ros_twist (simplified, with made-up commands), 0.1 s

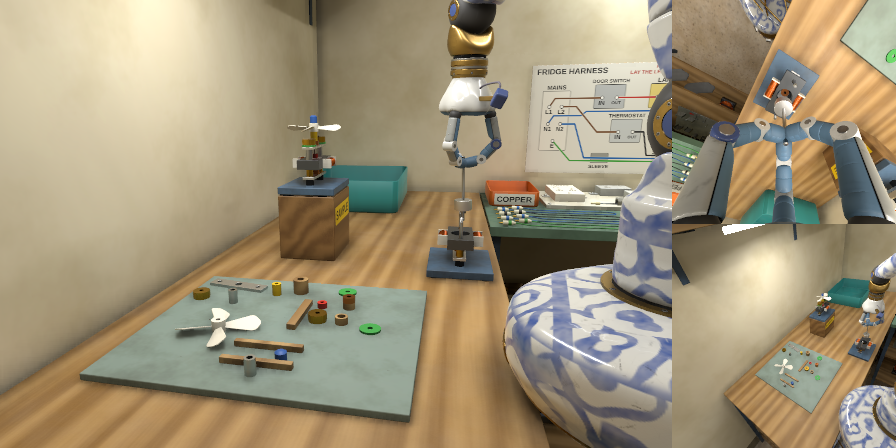R 329 -305 183, 1 -1 -100, 99 16 0, 0, tips 0 -6 132, 8 4 132, -7 4 132. Base. Camera 211 558 290, 37 -90 -24, -92 -38 -1

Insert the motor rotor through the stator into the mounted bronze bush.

twist: {linear: {x: 0.012, y: 0.006, z: -0.056}, angular: {x: 0.00, y: 0.00, z: 0.00}}
gripper: {position: 0.001}
thumb: {thumb_x: 0.000, thumb_y: 0.000, thumb_z: 0.000}
index: {index_x: 0.000, index_y: 0.000, index_z: 0.000}
middle: {middle_x: 0.000, middle_y: 0.000, middle_z: 0.000}
cmd_vel: {linear: {x: 0.000, y: 0.000}, angular: {z: 0.00}}
